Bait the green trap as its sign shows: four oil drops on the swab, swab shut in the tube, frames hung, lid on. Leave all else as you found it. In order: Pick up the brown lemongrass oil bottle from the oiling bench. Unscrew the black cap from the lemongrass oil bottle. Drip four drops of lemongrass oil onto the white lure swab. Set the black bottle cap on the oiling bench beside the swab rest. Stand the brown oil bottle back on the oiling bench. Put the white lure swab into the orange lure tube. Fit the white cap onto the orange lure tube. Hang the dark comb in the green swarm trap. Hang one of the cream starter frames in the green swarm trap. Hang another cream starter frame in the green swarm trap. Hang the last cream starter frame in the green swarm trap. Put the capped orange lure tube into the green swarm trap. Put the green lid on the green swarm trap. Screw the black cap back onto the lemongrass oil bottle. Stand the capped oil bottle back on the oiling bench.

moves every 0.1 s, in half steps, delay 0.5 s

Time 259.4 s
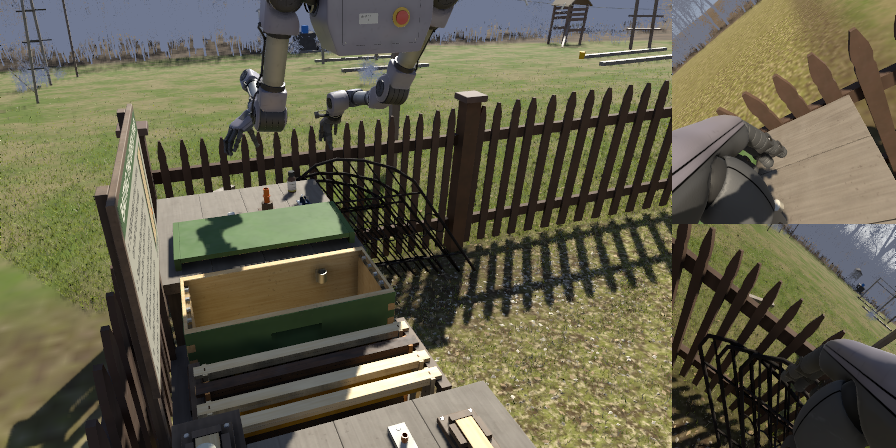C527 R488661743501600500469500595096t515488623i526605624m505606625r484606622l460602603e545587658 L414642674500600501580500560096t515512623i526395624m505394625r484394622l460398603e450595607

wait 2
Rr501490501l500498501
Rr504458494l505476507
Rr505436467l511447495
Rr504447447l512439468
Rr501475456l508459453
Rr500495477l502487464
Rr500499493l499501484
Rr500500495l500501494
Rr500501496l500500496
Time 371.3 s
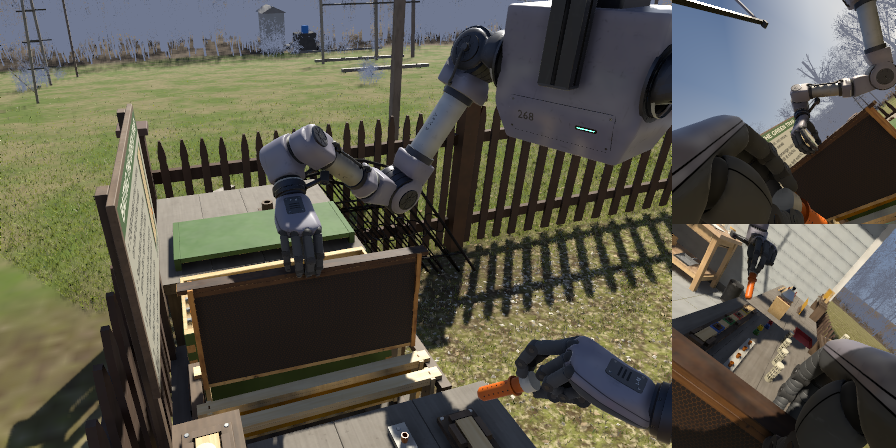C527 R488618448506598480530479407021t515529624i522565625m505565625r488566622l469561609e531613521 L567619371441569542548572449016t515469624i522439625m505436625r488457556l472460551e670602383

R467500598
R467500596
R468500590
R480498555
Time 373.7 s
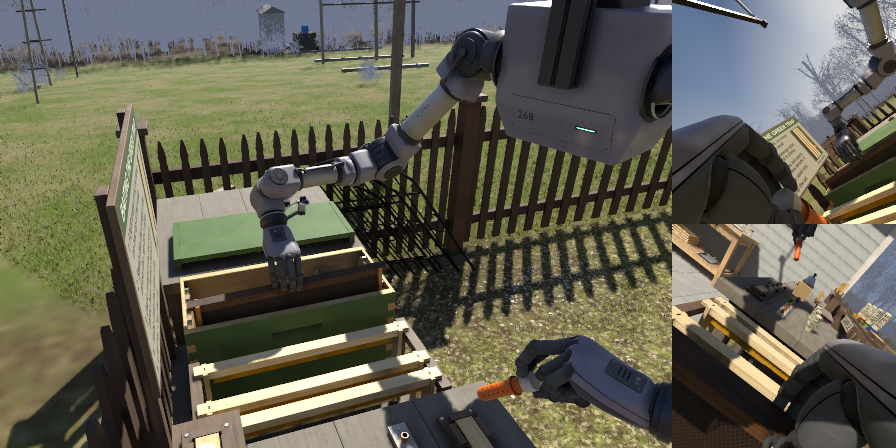C527 R474667489508598481534479408021t515529624i522565625m505565625r488565622l469561609e532610550 L567619371441569542548571449016t515469624i522439625m505436625r488457556l472460551e670602383

hold
R498496500
R496496497
hold
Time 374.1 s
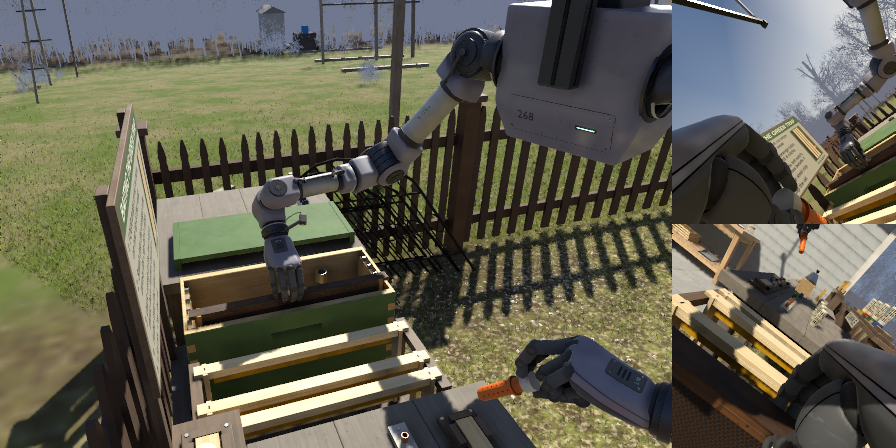C527 R474669489508598481534480408021t515529624i522565625m505565625r488565622l469561609e532610549 L567619371441569542548572449016t515469624i522439625m505436625r488457556l472460551e670602383

hold
Lt506466484i498521490m500516493
hold
R500500500500500502500
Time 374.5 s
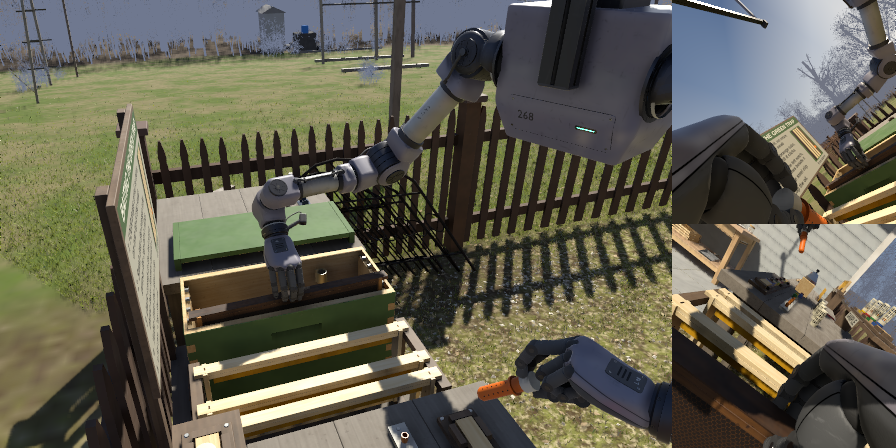C527 R474669489508598481534480408021t515529624i522565625m505565625r488566622l469561609e532610549 L567619371441569542548572449016t515469624i522439625m505436625r488457556l472460551e670602383

R502504498501500504500
R503508496501500504500
R500510498
R498510500
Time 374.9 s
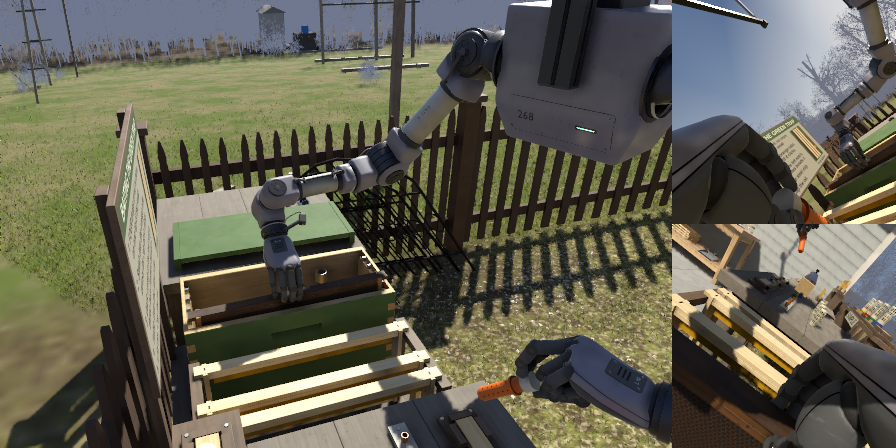C527 R474669489508598481534480408021t515529624i522565625m505565625r488566622l469561609e532610548 L567619371441569542548572449016t515469624i522440624m505436625r488457556l472460551e670602383

hold
hold
hold
R500498502489500496500t503529488i499483495m500492497
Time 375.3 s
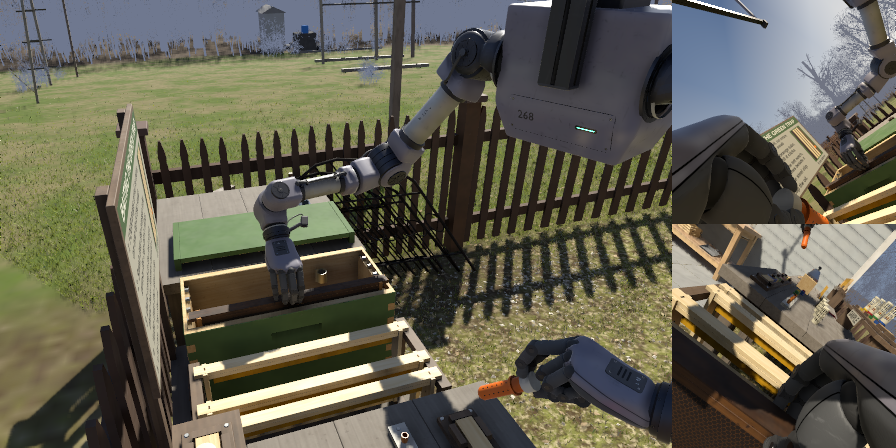C527 R475671488505598482534481408021t515529624i522565625m505565625r488566622l469561609e533611548 L567619371441569542548571449016t515469624i522440624m505437625r488457556l472460551e670602383

R497502504477500492500t502524491i499486496m500494497r500496499
R497502506473500491500t501520493i499488497m500495498
R497500504475500492500t501517495i499489497m500495498r500497499
R498500500483500495500t501515496i499490497m500495498
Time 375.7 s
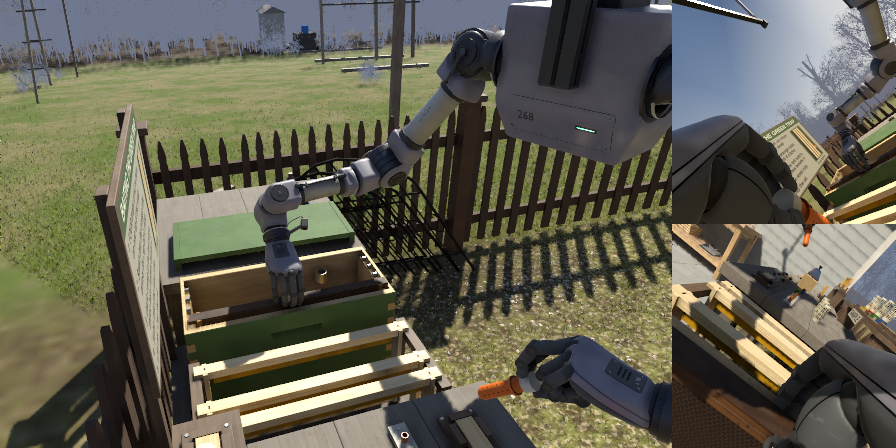C527 R474672488505598482534481408021t515529624i522565625m505565625r488566622l469561609e533611547 L567619371441569542548572449016t515469624i522440624m505437625r488457556l472460551e670602383

R498502498t501511498i500492498m500496499r500499500
Rt500501500i500501500m500503501r500502501
Rt500497500i500505501m500505501r500503501
Rt500497500i501506501m500505501r500503500l500501500
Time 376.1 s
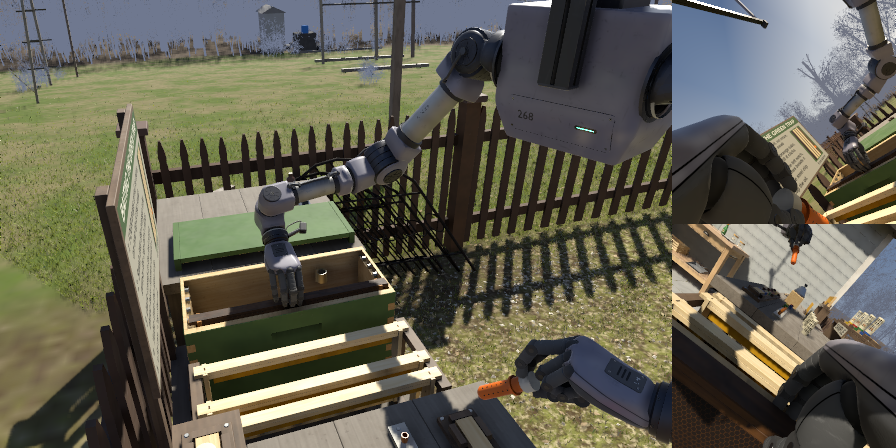C527 R474672489511593465533464413023t515529624i522567626m505567626r488565622l469561609e530609548 L567619371441569542548572449016t515469624i522440624m505437625r488457556l472460551e670602383

Rt500498500i500505501r500503500l500502500
Ri500503501m500503501
Rt500497499i500504500m500504500r500504500l499504500
R502502500t500497500i500504500m500503500
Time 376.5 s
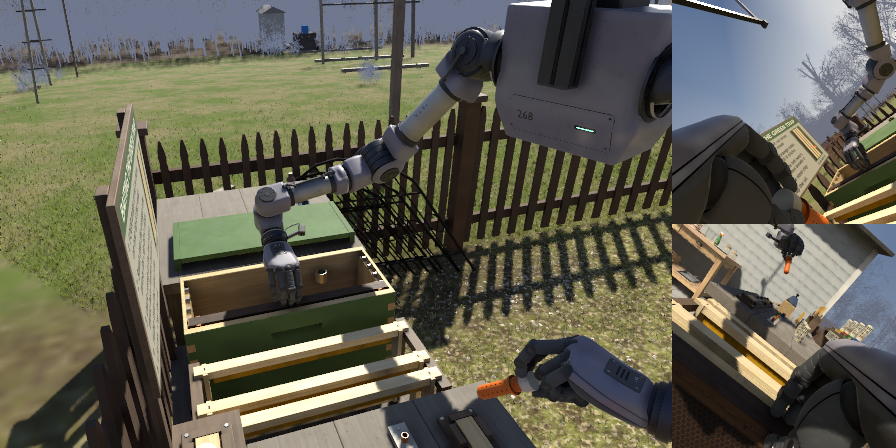C527 R474672489511592462532461414020t515529624i522563625m505565625r488565622l469561609e529608548 L567619371441569542548572449016t515469624i522440624m505437625r488457556l472460551e670602383

Rt501496500m500501500
Rt501498500
Rt500500501m500499500l499504500
Ri500499500r500499500l499505500
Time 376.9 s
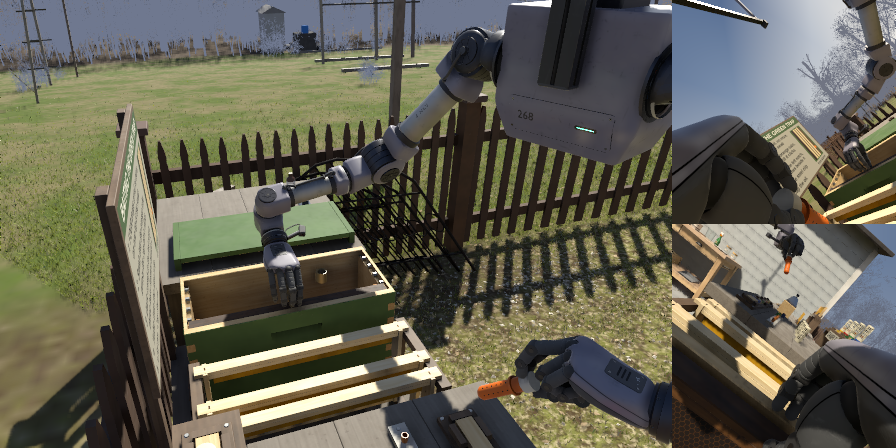C527 R474672488512592462533461414028t515526624i522568626m505569626r487568622l469563609e529608547 L567619371441569542548572449016t515469624i522440624m505437625r488457556l472460551e670602383

hold
Rt500501500i500498499
R500494500
R501470496502500500500
R505448485504500501500t500499500i500502500m500501500r500502500l500501500
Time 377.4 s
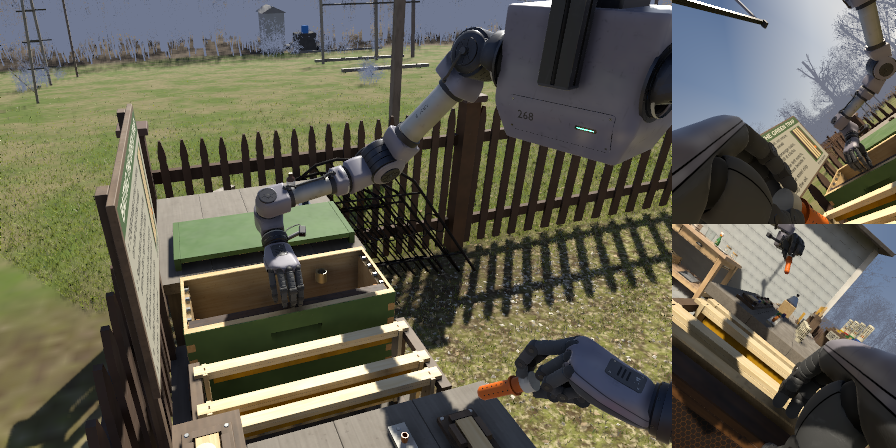C527 R474673488512592462533461414032t515523624i523571626m505570626r487570622l467568609e529608548 L567619371441569542548572449016t515469624i522440624m505437625r488457556l472460551e670602383

R515452452510502502500
R527474415517502505500t500498500l500502500
R535490392519504505500t500498500i500502500m500502500r500502500
R533502394519504505500i500501500r500501500l500502500
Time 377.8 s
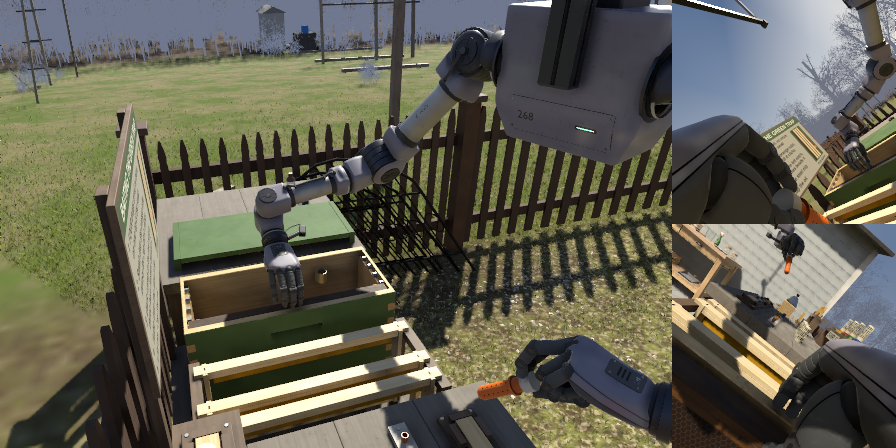C527 R474672488512592463532461414030t515524624i522569625m505570626r487569622l467570609e530608549 L567619371441569542548572449016t515469624i522440624m505437625r488457556l472460551e670602383

R528524411513502504500
R523542429508500501500
R513532460504500501500
R504512487
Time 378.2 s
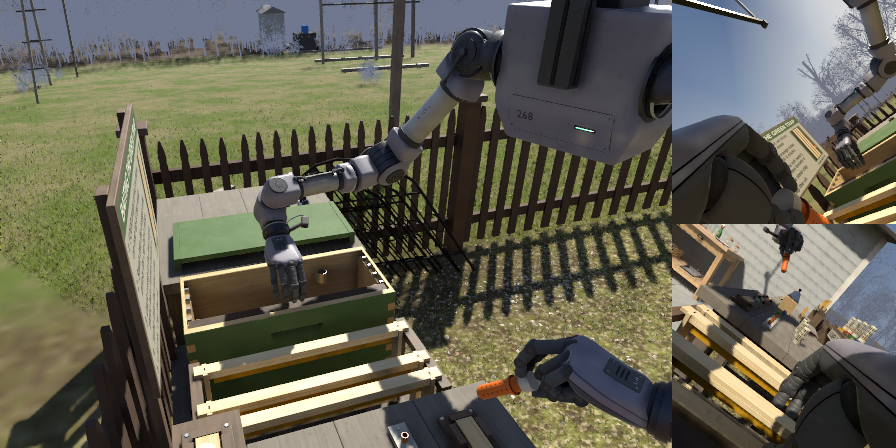C527 R478664476509595472532470410033t515523624i523571625m505571626r487571622l467572609e535614543 L567619371441569542548572449016t515469624i522440624m505437625r488457556l472460551e670602383

R500502502
hold
Lt504466485
hold
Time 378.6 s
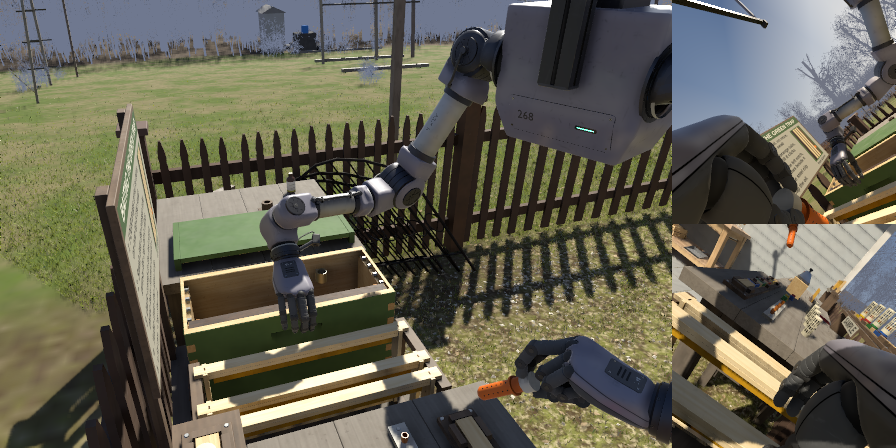C527 R484670458507598480531479407035t515522624i523572625m505572626r487572622l467573609e540618526 L567619371441569542548571449016t515469624i522440624m505437625r488457556l472460551e670602383

R500512500
R500534500500502500500
R500544498
R502542498
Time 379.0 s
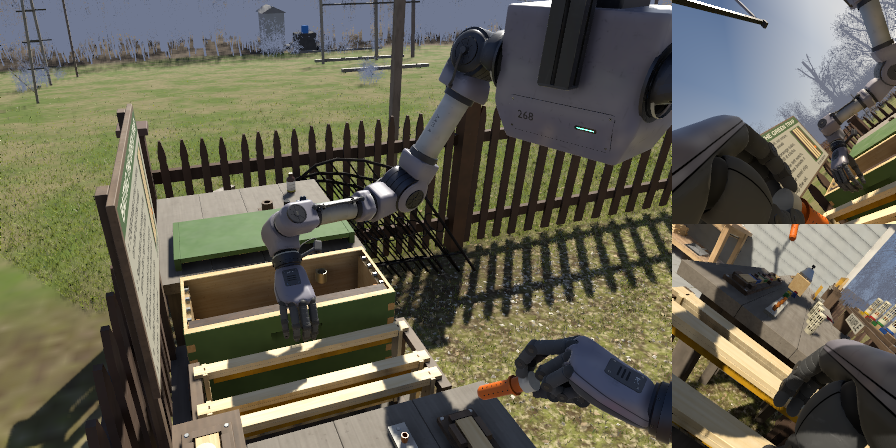C527 R484670458507598480532479407035t515522624i523572625m505572626r487572622l467573609e541618526 L567619371441569542548572449016t515469624i522440624m505437625r488457556l472460551e670602383

R500534500t500504500i500497500m500496500r500496500l501497500
R500528500t500505500i500495500m500494500r500495500l501495500
R500520500t500505500r500495500
Rt500504500i500495500m500494500r500495500l501495500
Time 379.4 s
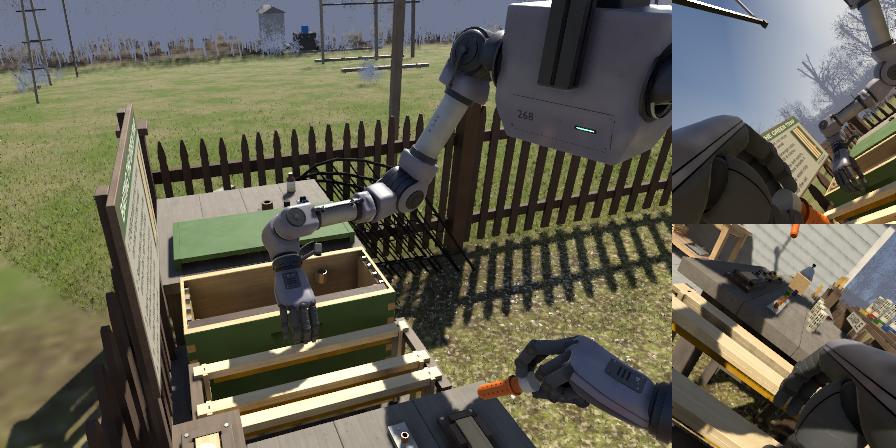C527 R484675458507598480531479407035t515522624i523572625m505572626r487572622l467573609e540618524 L567619371441569542548572449016t514469624i522440624m505436625r488457556l472460551e670602383

Rt500499500i500495500m500494500r500495500l501495500
Ri500495500m500499500r500500499l501495500 Lt506465484
Rt501509498i500497499m500498499r500498499l501495500
Rt502526492i499492497m500496497r500498499
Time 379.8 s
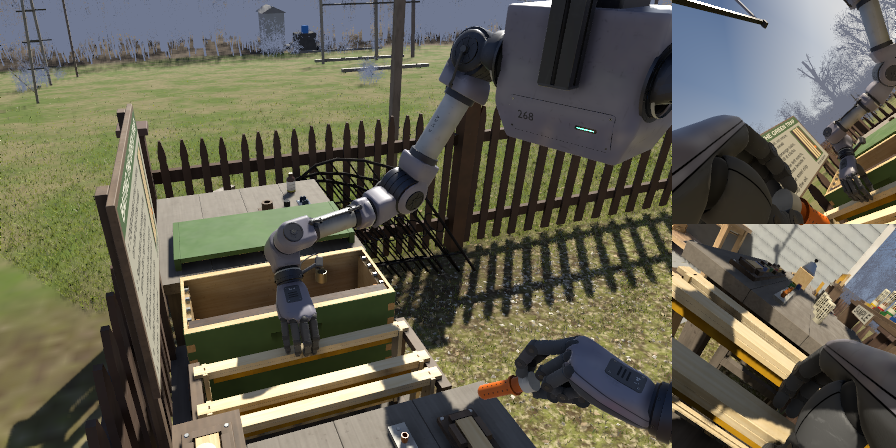C527 R484682458507598480531479407028t515525624i522569625m505568626r487568622l467570609e540618522 L567619371441569542548572449016t514469624i522440624m505436625r488457556l472460551e670602383

Rt504538485i499485494m500490496r500496499
Rt505538483i499482493m500489495r500495499
R500490500i498480493m500487495l500499500
R498472500t505536484r500494498
